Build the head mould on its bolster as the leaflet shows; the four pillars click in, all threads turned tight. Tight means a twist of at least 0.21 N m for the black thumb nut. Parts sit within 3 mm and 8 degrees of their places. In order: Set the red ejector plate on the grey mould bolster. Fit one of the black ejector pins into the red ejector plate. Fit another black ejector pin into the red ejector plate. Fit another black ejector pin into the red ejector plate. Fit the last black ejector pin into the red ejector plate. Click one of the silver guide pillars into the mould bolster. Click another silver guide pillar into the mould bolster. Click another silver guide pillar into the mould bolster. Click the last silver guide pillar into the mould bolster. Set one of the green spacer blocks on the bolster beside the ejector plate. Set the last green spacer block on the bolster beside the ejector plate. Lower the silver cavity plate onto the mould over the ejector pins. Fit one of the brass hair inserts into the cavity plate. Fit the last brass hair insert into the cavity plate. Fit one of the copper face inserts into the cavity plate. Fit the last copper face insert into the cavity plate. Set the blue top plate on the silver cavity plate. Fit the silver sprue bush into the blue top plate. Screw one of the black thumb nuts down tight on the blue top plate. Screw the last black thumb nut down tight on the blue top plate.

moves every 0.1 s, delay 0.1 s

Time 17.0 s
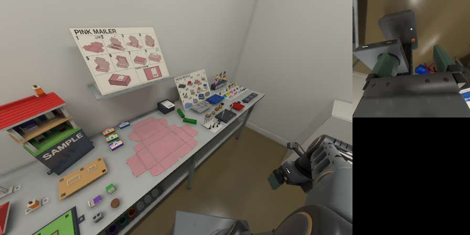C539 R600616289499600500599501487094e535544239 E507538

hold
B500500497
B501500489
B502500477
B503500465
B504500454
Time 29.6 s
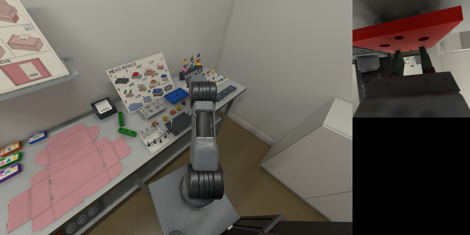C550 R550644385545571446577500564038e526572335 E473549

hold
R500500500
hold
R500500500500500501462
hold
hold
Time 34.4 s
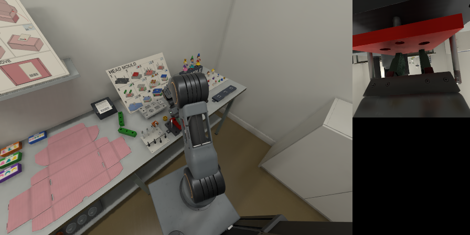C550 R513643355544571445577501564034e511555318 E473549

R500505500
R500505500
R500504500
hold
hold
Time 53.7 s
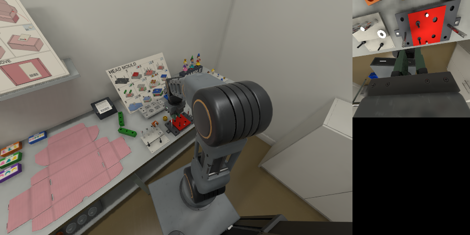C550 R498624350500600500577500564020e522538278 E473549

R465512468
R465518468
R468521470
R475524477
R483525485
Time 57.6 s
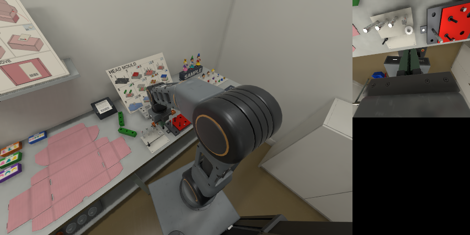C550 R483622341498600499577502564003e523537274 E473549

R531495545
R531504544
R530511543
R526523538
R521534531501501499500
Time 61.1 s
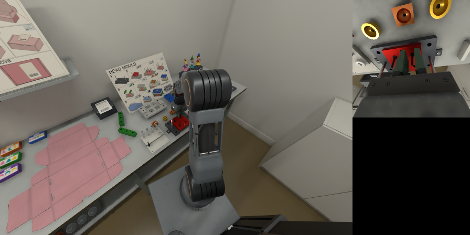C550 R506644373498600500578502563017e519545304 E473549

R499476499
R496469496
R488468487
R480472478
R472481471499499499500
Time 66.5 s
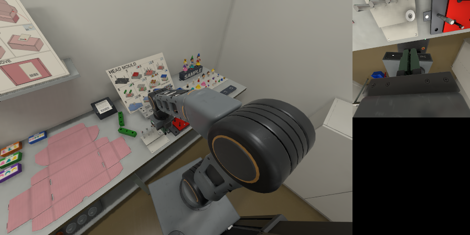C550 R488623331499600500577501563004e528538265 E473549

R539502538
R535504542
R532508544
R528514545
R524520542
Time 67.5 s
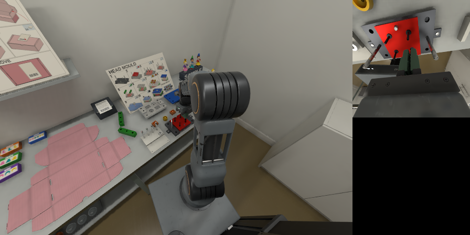C550 R514638364499600500577501563004e522541293 E473549

hold
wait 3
R500501500
R500503499
R500505499
R500505500
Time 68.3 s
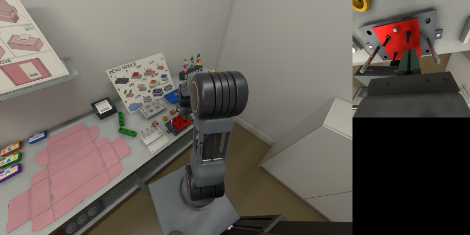C550 R514640364500600500577500563004e522541294 E473549

R500505500
R501505500
R500499500
hold
hold
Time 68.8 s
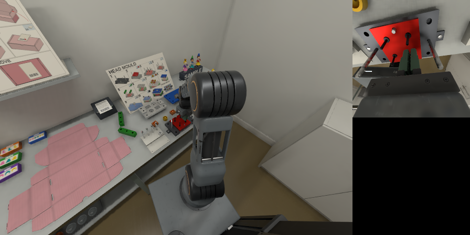C550 R514642364500600500577500563004e522542295 E473549

hold
hold
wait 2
R500501500
R500502500
R500504500
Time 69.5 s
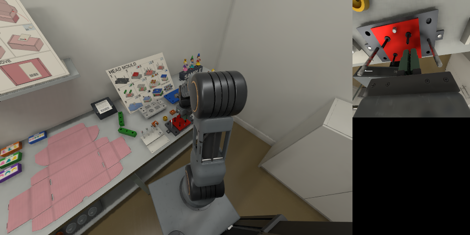C550 R514641364500600500577500563004e522541295 E473549

R500505500
R500505500
R500504500
hold
hold
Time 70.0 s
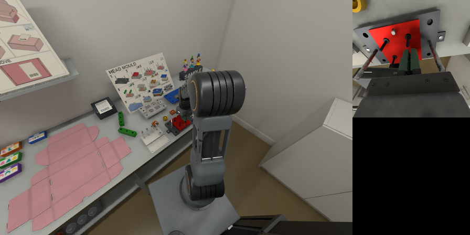C550 R514643364500600500577500563004e522542296 E473549

R500500500500499500513
hold
hold
hold
hold
hold
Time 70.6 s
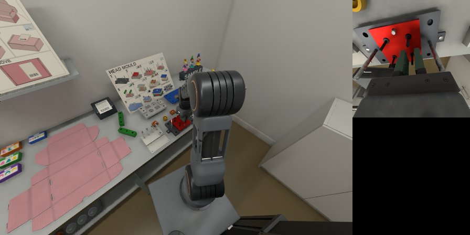C550 R514643364500600500577500564017e522542296 E473549

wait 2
R500494500
R499486500500501500500
R496475499500503500500
R492467498500505500500
R483467495500509500500
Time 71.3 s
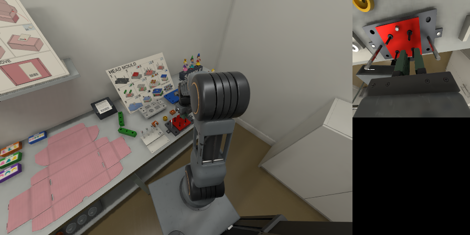C550 R513635363500600500579500562017e522541293 E473549

R475472493500513500500
R470481491499516500500
R468488490499517500500
R467494491500518500500
R467498490500518500500
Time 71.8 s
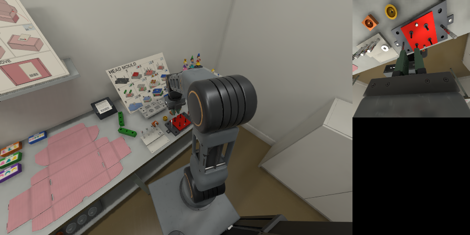C550 R498624359500600500592500539017e521539285 E473549

R467502490500518501500
R467504490500518501500
R467505490500518500500
R468505491500517500500
R473508492500515501500
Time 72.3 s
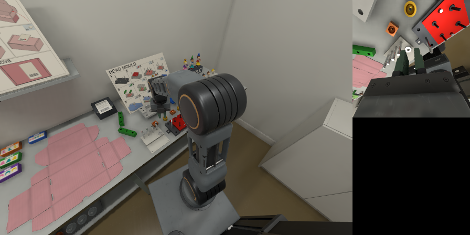C550 R480625354501600500600499506017e517539286 E473549

R479510494499512501500
R487511496499507501500
R494510498500503500500
R499506499
hold
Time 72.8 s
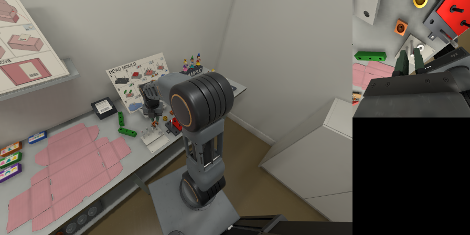C550 R472630351501600499600499490017e513540289 E473549

hold
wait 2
R500504500500500501500
R500509500
R501515500
R500518500
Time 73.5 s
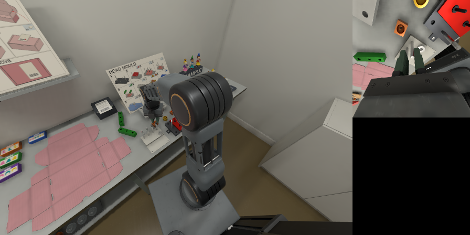C550 R472632351500600499600500490017e512541289 E473549

R500515500
R500509500
R500504500
hold
hold
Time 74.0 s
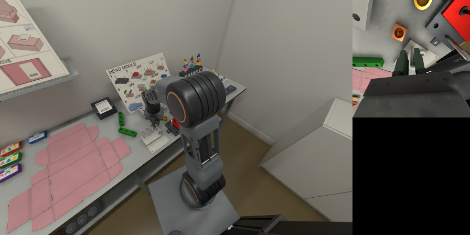C550 R472639351500600499600500490017e511542292 E473549

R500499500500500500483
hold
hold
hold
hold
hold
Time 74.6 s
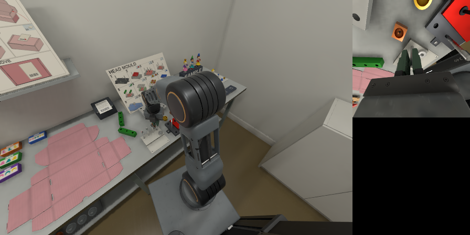C550 R472639351500600499600500490009e511542292 E473549

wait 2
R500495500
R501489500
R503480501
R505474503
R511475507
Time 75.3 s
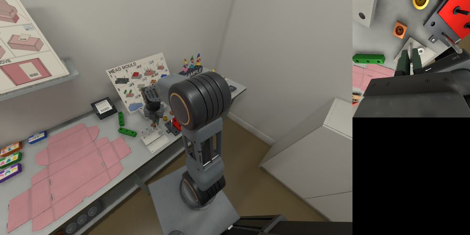C550 R473633352499600499600500490010e512541290 E473549

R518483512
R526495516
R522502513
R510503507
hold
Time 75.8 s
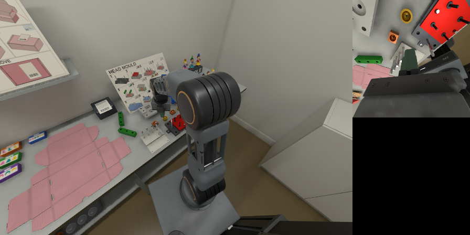C550 R482627358499600499600501490000e516540289 E473549

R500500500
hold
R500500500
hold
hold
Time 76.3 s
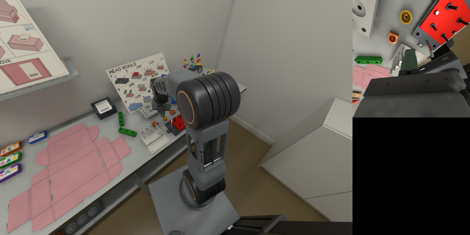C550 R482628358499600499600500490000e516540289 E473549

R494499496500500500517
R487499492
R480501487
R476504484
R481507488
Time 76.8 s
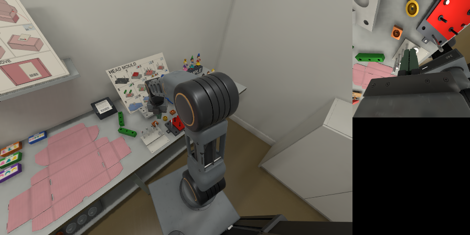C550 R476628354500600499600500490005e515540288 E473549

R491509494
R497506498
hold
hold
hold
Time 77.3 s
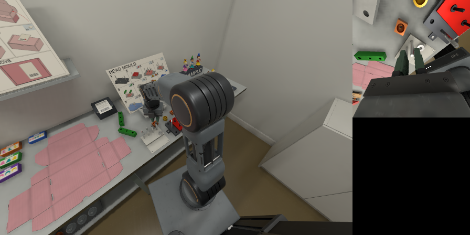C550 R472630351500600499600500490017e513540288 E473549

hold
R500504500
R500510500
R501516500
R501518500
R500514500
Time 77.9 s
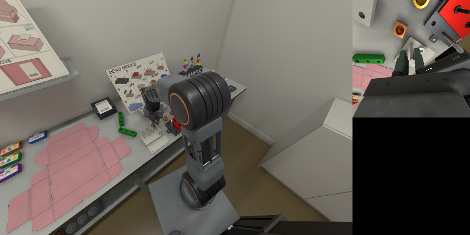C550 R472635351500600499600500490017e512541290 E473549

R500509500
R500504500
hold
hold
R500500500500500500483
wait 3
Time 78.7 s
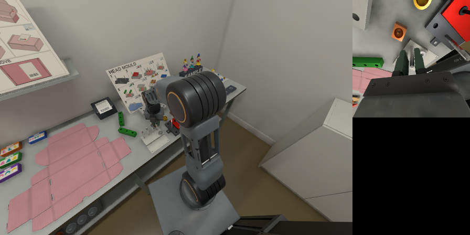C550 R472639351500600499600500490017e511542292 E473549

hold
hold
hold
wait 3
R500494500
R500486501
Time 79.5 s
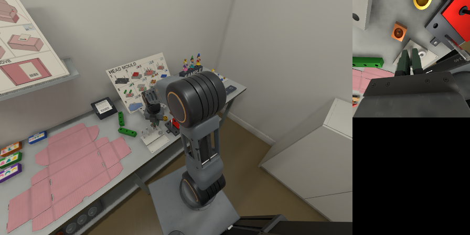C550 R472639351500600499600500490009e511542292 E473549

R503479502
R509477505
R520483513
R530493520
R532503521
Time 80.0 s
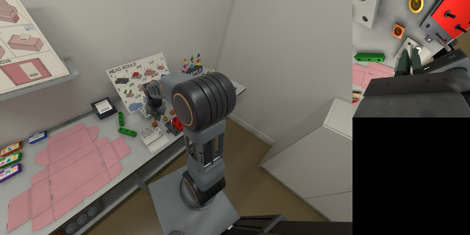C550 R476630354499600499600501490009e514540289 E473549

R528509517
R517511511
R508511505
hold
R500502500
